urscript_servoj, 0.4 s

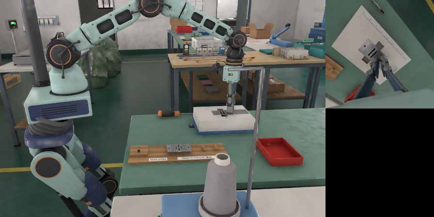R joints 12 58 -2 59 2 63 31, 661 -146 82, -1 0 -100, 71 70 0, 8. Torso joints 361. Base. Camera 80 -1041 480, 28 89 -36, 95 -31 -2
servoj([0.2070, 1.0203, -0.0419, 1.0361, 0.0395, 1.0941, 0.5454])
rq_move(241)
set_torso([0.361])
set_base([0.000, 0.000, 0.0000])

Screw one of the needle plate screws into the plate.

servoj([0.1181, 1.0336, -0.2320, 1.0353, 0.2284, 1.1005, 1.3803])
rq_move(255)
